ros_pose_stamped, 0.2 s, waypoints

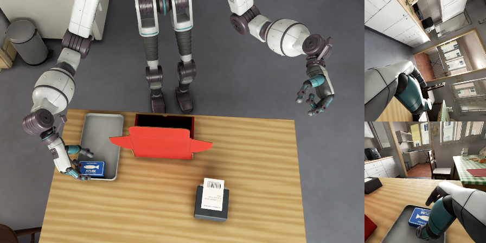R 672 -438 48, 13 60 -79, 98 -20 1, 46, tips 22 12 153, 21 102 154, 8 54 93. L 690 375 292, 55 -84 5, -80 -50 32, 22, tips 21 -28 153, 23 -88 154, 9 -54 93. Camera 1110 -155 1295, -40 9 -91, 20 98 1
right_pose: {position: {x: 0.6717, y: -0.4376, z: 0.0483}, orientation: {x: -0.732, y: -0.597, z: -0.256, w: 0.204}}
right_gripper: {position: 0.0457}
right_thumb: {thumb_x: 0.0215, thumb_y: 0.0122, thumb_z: 0.1533}
right_index: {index_x: 0.0212, index_y: 0.1023, index_z: 0.1544}
right_middle: {middle_x: 0.0079, middle_y: 0.0544, middle_z: 0.0926}
left_pose: {position: {x: 0.6900, y: 0.3748, z: 0.2925}, orientation: {x: 0.652, y: -0.223, z: 0.572, w: 0.445}}
left_gripper: {position: 0.0225}
left_thumb: {thumb_x: 0.0215, thumb_y: -0.0281, thumb_z: 0.1529}
left_index: {index_x: 0.0226, index_y: -0.0876, index_z: 0.1543}
left_middle: {middle_x: 0.0086, middle_y: -0.0543, middle_z: 0.0928}

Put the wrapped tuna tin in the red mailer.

right_pose: {position: {x: 0.6687, y: -0.4368, z: 0.0414}, orientation: {x: -0.733, y: -0.597, z: -0.256, w: 0.204}}
right_gripper: {position: 0.0456}
right_thumb: {thumb_x: 0.0215, thumb_y: 0.0132, thumb_z: 0.1533}
right_index: {index_x: 0.0212, index_y: 0.1027, index_z: 0.1544}
right_middle: {middle_x: 0.0077, middle_y: 0.0544, middle_z: 0.0927}
left_pose: {position: {x: 0.6897, y: 0.3750, z: 0.2925}, orientation: {x: 0.651, y: -0.223, z: 0.573, w: 0.445}}
left_gripper: {position: 0.0228}
left_thumb: {thumb_x: 0.0214, thumb_y: -0.0278, thumb_z: 0.1530}
left_index: {index_x: 0.0225, index_y: -0.0879, index_z: 0.1543}
left_middle: {middle_x: 0.0085, middle_y: -0.0545, middle_z: 0.0933}
